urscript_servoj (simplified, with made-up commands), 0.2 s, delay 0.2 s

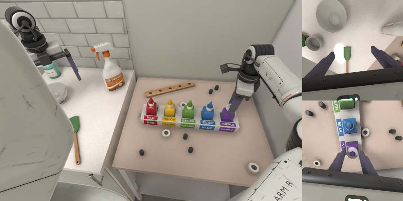R joints 108 49 -116 57 -74 86 112, 560 -453 980, 0 0 -100, 96 -28 0, 48. L joints 110 38 -93 73 -78 104 -104, 537 261 1098, 0 0 -100, 64 -77 0, 128. Torso joints 369. Base. Camera 98 -192 1538, 64 12 -76, 12 -99 -6
right: servoj([1.8826, 0.8513, -2.0186, 1.0013, -1.2846, 1.5079, 1.9504])
right: rq_move(160)
left: servoj([1.9217, 0.6641, -1.6190, 1.2759, -1.3544, 1.8121, -1.8112])
left: rq_move(0)
set_torso([0.369])
set_base([0.000, 0.000, 0.0000])

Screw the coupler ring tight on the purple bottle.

right: servoj([1.8633, 0.8521, -1.9825, 0.9907, -1.3060, 1.5235, 1.0627])
